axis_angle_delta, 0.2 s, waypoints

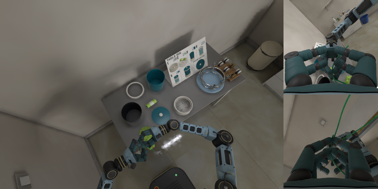R 497 -3 381, 9 100 1, -82 7 -57, 0, tips 18 -3 129, 19 10 130, -19 8 128, -19 -8 128. L 456 -19 438, 3 -99 -14, -76 7 -65, 14, tips 19 15 109, 19 -15 109, -19 -15 109, -19 15 109. Base. Camera 367 -28 1313, 38 -14 -91, -52 -85 -9

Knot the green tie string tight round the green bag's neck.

right position: 0.0 0.0 0.0; thumb: 0.0 0.6 -0.3; index: 0.0 -0.8 -0.3; middle: 0.0 -0.5 -0.2; ring: 0.0 0.6 -0.2
left position: 0.1 1.7 0.1; gripper: 1.4; thumb: 0.0 0.0 0.0; index: 0.0 0.0 0.0; middle: 0.0 0.0 0.0; ring: 0.0 0.0 0.0
base: 0.0 0.0 0.0
